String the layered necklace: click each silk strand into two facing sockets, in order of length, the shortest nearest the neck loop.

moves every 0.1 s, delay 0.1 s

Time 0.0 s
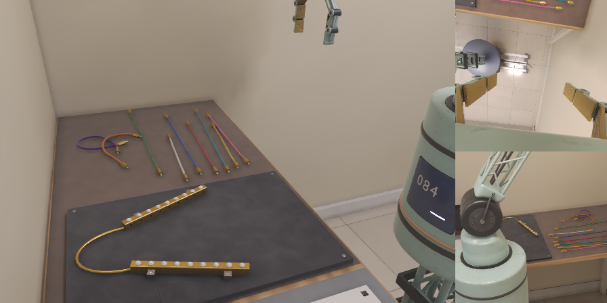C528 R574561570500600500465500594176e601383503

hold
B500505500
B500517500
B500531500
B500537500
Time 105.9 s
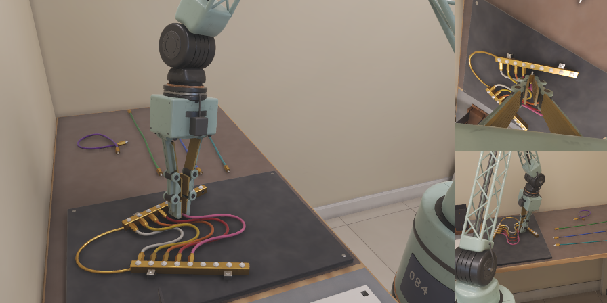C528 R479621418495596473573522564010e547442427

R496501504
R495500506
R494500507
R492500510
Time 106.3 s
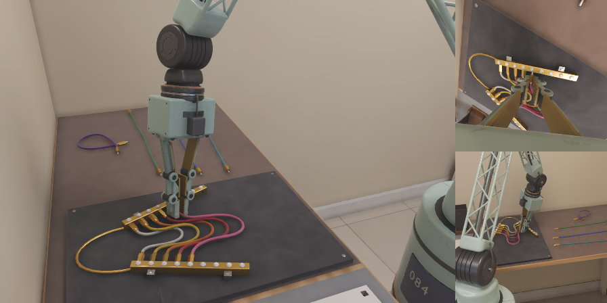C528 R478622419495596472573522564010e546443428

R491499511
R493499509
hold
R497499504
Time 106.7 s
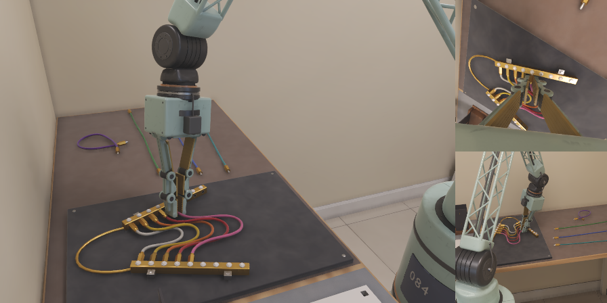C528 R477622420496596471573522564010e545444429

R500499501
R500499500
hold
hold
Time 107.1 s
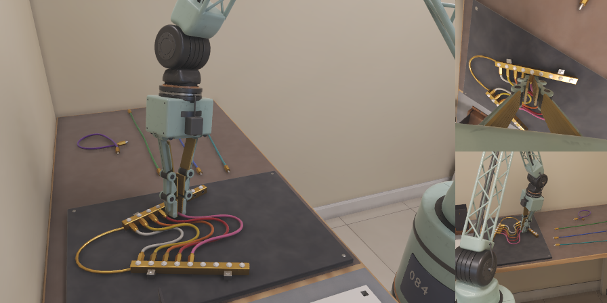C528 R477622420495596472573523564009e546443428

hold
R501499502500500501510
R501499501500500501507
hold
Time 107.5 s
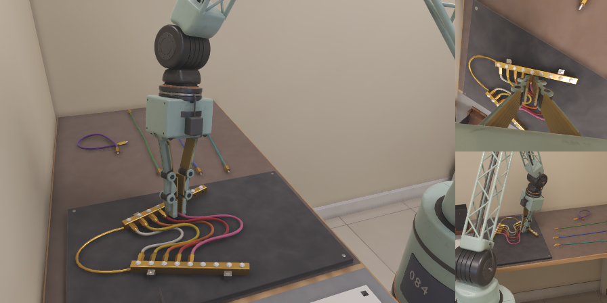C528 R477622420494596472573523564011e546443428

hold
R501500499
R506501492501501500500
R511502485
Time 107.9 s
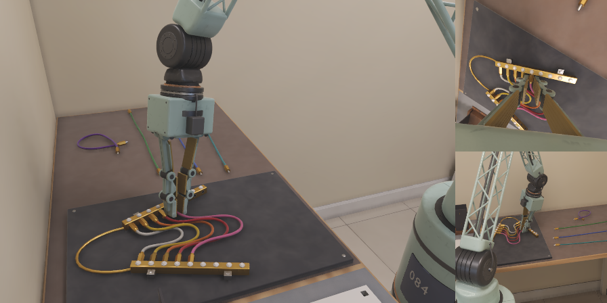C528 R478622420494596473573523564016e547442427

R510502486501500500483
hold
R502502497
hold
